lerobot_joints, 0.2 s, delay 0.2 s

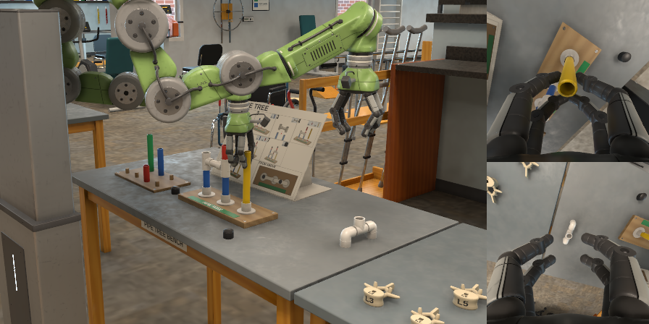R joints 31 17 79 22 107 162 -33, 509 -460 1172, 0 0 -100, -32 95 0, 39, tips 18 -28 146, 18 27 147, -18 27 146, -18 -28 146. L joints -36 -2 73 33 45 -127 109, 472 -79 1019, 3 -1 -100, -88 -47 -3, 16, tips 18 16 146, 18 -16 146, -18 -4 147, -18 8 146. Torso joints 836. Base. Camera -622 -1326 1467, 64 72 -26, 75 -66 0
{"right_j1.pos": 31.5, "right_j2.pos": 17.3, "right_j3.pos": 78.7, "right_j4.pos": 21.7, "right_j5.pos": 107.4, "right_j6.pos": 162.3, "right_j7.pos": -32.6, "right_grip.pos": 31, "right_thumb_x.pos": 18.4, "right_thumb_y.pos": -27.9, "right_thumb_z.pos": 146.0, "right_index_x.pos": 18.4, "right_index_y.pos": 27.4, "right_index_z.pos": 146.5, "right_middle_x.pos": -18.4, "right_middle_y.pos": 27.3, "right_middle_z.pos": 146.1, "right_ring_x.pos": -18.4, "right_ring_y.pos": -27.9, "right_ring_z.pos": 146.4, "left_j1.pos": -35.6, "left_j2.pos": -2.3, "left_j3.pos": 73.3, "left_j4.pos": 32.9, "left_j5.pos": 44.6, "left_j6.pos": -127.2, "left_j7.pos": 108.6, "left_grip.pos": 13, "left_thumb_x.pos": 18.0, "left_thumb_y.pos": 16.3, "left_thumb_z.pos": 145.9, "left_index_x.pos": 18.4, "left_index_y.pos": -15.9, "left_index_z.pos": 146.3, "left_middle_x.pos": -18.4, "left_middle_y.pos": -3.9, "left_middle_z.pos": 146.5, "left_ring_x.pos": -18.4, "left_ring_y.pos": 7.5, "left_ring_z.pos": 146.4, "t1.pos": 835.6, "forward.pos": 0.0, "left.pos": 0.0, "turn_left.pos": 0.0}

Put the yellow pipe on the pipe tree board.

{"right_j1.pos": 28.9, "right_j2.pos": 18.0, "right_j3.pos": 58.9, "right_j4.pos": 34.9, "right_j5.pos": 121.2, "right_j6.pos": 146.4, "right_j7.pos": -5.0, "right_grip.pos": 33, "right_thumb_x.pos": 18.4, "right_thumb_y.pos": -28.6, "right_thumb_z.pos": 146.0, "right_index_x.pos": 18.4, "right_index_y.pos": 28.5, "right_index_z.pos": 146.5, "right_middle_x.pos": -18.4, "right_middle_y.pos": 28.4, "right_middle_z.pos": 146.0, "right_ring_x.pos": -18.4, "right_ring_y.pos": -29.0, "right_ring_z.pos": 146.3, "left_j1.pos": -35.7, "left_j2.pos": -2.4, "left_j3.pos": 73.0, "left_j4.pos": 32.8, "left_j5.pos": 44.4, "left_j6.pos": -127.1, "left_j7.pos": 108.6, "left_grip.pos": 19, "left_thumb_x.pos": 18.0, "left_thumb_y.pos": 21.6, "left_thumb_z.pos": 146.0, "left_index_x.pos": 18.4, "left_index_y.pos": -20.9, "left_index_z.pos": 146.5, "left_middle_x.pos": -18.4, "left_middle_y.pos": -10.0, "left_middle_z.pos": 146.8, "left_ring_x.pos": -18.4, "left_ring_y.pos": 13.3, "left_ring_z.pos": 146.6, "t1.pos": 838.0, "forward.pos": -0.2, "left.pos": 0.1, "turn_left.pos": 0.0}
